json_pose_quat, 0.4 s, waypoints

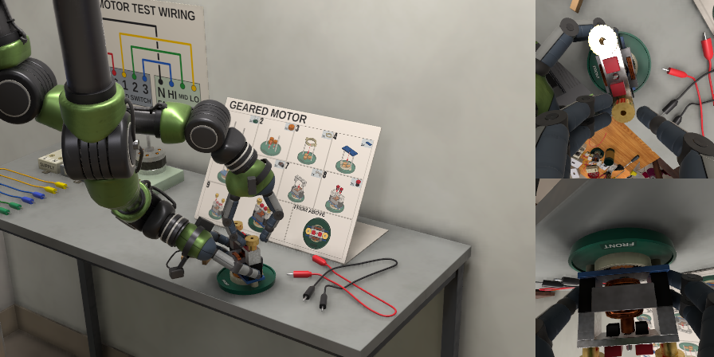R 433 -79 46, 79 -18 -59, 22 98 0, 83, tips 0 -51 145, 12 49 146, -12 50 146. L 434 -117 118, 0 -1 -100, 85 -52 0, 26, tips 0 22 145, 12 -22 147, -12 -22 147. Base. Camera -417 -1299 855, 55 73 -39, 79 -61 -4
{"right": {"position": [0.433, -0.079, 0.046], "rotation": [0.448, 0.098, 0.887, -0.052], "gripper": 0.083, "thumb": [0.000, -0.051, 0.145], "index": [0.012, 0.049, 0.146], "middle": [-0.012, 0.050, 0.146]}, "left": {"position": [0.434, -0.117, 0.118], "rotation": [0.001, 0.871, 0.490, -0.003], "gripper": 0.026, "thumb": [0.000, 0.022, 0.145], "index": [0.012, -0.022, 0.147], "middle": [-0.012, -0.022, 0.147]}, "base": [0.000, 0.000, 0.000]}

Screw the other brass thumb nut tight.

{"right": {"rotation": [0.449, 0.098, 0.887, -0.051], "gripper": 0.068, "thumb": [0.000, -0.020, 0.142], "index": [0.012, 0.025, 0.144], "middle": [-0.012, 0.024, 0.143]}, "left": {"position": [0.435, -0.116, 0.121], "rotation": [-0.004, 0.715, 0.699, -0.006], "gripper": 0.028, "thumb": [0.000, 0.023, 0.145], "middle": [-0.012, -0.021, 0.147]}}
